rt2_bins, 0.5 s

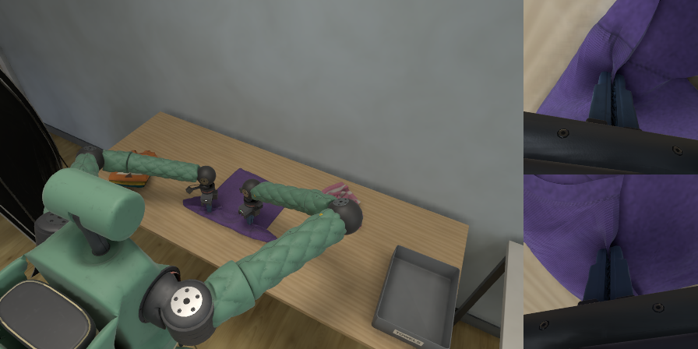R 697 -46 22, -8 2 -100, 95 -29 -9, 2. L 666 162 21, -9 -4 -100, 90 43 -10, 3. Base. Camera -180 -585 1332, 63 34 -70, 49 -87 1

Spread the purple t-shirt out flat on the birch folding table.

0 116 128 158 128 109 142 249 118 128 153 128 109 111 252 128 128 128
